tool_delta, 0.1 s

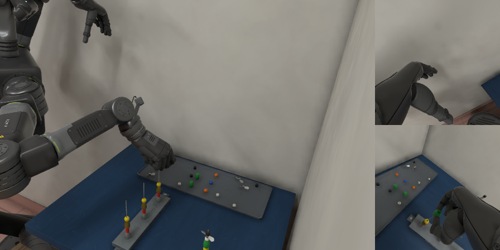R -55 540 766, 4 98 17, 97 1 -26, 4, tips 18 33 106, 19 59 108, 7 44 67, -10 42 60, -21 40 54. L -302 224 1084, -5 99 9, -44 6 -90, 96, tips 15 12 123, 21 -106 124, 4 -106 125, -13 -107 122, -28 -104 102. Base. Camera 693, 3 45 89, 100 -6 0

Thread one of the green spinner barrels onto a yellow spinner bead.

R498500507500500500497t500501499i501496499m500500500r500500500l500500500 L500500500500500500500 B500500500
